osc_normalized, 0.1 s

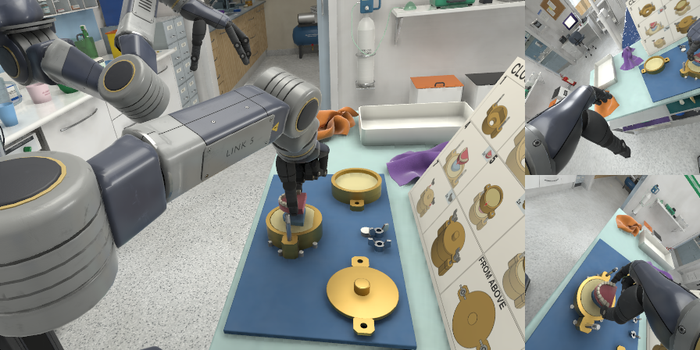R 517 -153 85, 0 0 -100, 44 90 0, 32, tips 15 14 124, 15 78 125, 6 45 63, -10 42 56, -22 41 51. L 460 181 262, 0 0 -100, -98 17 0, 96, tips 15 12 123, 21 -106 124, 4 -106 125, -13 -107 122, -28 -104 102. Base. Camera 365 -688 433, 16 87 -47, 97 -24 -11

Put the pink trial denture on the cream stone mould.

[0.000, -0.002, -0.014, 0.001, 0.001, 0.008, 0.65, 0.000, 0.000, 0.000, 0.000, 0.000, 0.000, 0.000, 0.000, 0.000, 0.000, 0.000, 0.000, 0.000, 0.000, 0.000, 0.000, 0.000, 0.000, 0.000, 0.000, 0.000, -1.00, 0.000, 0.000, 0.000, 0.000, 0.000, 0.000, 0.000, 0.000, 0.000, 0.000, 0.000, 0.000, 0.000, 0.000, 0.000, 0.000, 0.000, 0.000]
